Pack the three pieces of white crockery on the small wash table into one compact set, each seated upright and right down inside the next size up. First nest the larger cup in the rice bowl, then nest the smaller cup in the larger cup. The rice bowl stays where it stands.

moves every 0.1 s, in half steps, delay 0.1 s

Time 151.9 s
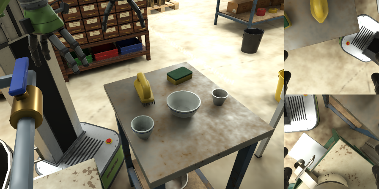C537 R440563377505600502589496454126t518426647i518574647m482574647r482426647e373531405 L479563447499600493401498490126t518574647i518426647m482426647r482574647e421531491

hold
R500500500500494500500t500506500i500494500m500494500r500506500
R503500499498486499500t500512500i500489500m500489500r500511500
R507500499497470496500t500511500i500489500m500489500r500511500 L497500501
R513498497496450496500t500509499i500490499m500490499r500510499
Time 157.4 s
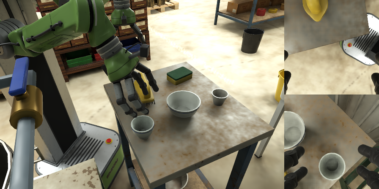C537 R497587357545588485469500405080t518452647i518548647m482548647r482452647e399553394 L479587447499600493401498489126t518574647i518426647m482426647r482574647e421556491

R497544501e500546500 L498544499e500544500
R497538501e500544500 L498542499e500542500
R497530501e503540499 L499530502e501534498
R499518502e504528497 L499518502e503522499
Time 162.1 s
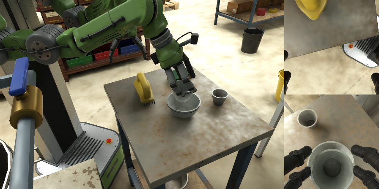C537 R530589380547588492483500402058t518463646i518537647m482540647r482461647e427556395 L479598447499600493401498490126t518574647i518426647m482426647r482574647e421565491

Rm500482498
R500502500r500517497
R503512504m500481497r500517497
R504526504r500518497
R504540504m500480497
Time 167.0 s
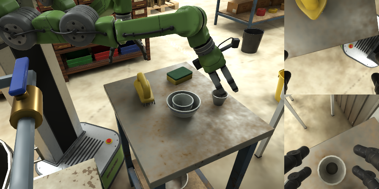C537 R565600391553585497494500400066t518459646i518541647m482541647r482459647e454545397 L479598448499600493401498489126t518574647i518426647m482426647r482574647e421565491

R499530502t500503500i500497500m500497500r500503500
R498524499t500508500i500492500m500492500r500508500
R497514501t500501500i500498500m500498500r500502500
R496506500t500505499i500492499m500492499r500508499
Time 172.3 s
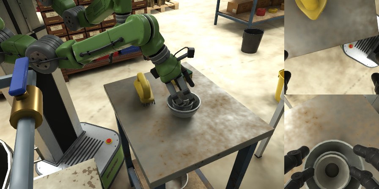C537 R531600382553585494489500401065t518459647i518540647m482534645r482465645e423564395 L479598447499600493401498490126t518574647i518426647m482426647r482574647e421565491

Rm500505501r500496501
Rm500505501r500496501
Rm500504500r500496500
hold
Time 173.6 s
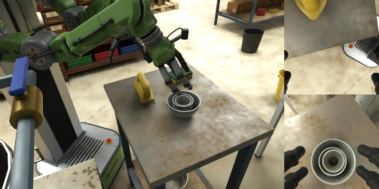C537 R525585382553584494489500401080t518452647i518548647m482548647r482452646e421560396 L479598447499600493401498490126t518574647i518426647m482426647r482574647e421565491

R457454505
R462470504
R474486503
R483494503
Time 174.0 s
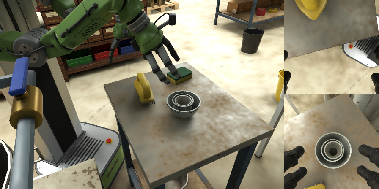C537 R517576383553584494489500401081t518451647i518549647m482549646r482451646e415558396 L479598447499600493401498490126t518574647i518426647m482426647r482574647e421565491

R490500502
hold
hold
hold
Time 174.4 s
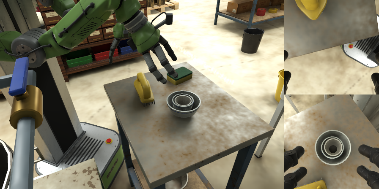C537 R516577383553585494489500401081t518451647i518549647m482549646r482451646e415559396 L479598447499600493401498490126t518574647i518426647m482426647r482574647e421565491

hold
hold
hold
hold
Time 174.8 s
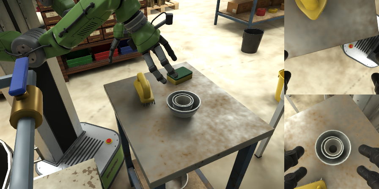C537 R516577383553585494489500401081t518451647i518549647m482549646r482451646e415559396 L479598447499600493401498490126t518574647i518426647m482426647r482574647e421565491

hold
hold
hold
hold
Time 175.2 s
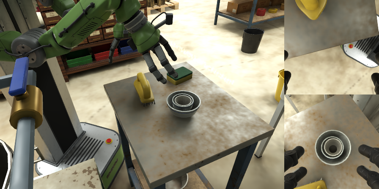C537 R516577383553585494489500401081t518451647i518549647m482549646r482451646e415559396 L479598447499600493401498490126t518574647i518426647m482426647r482574647e421565491

done
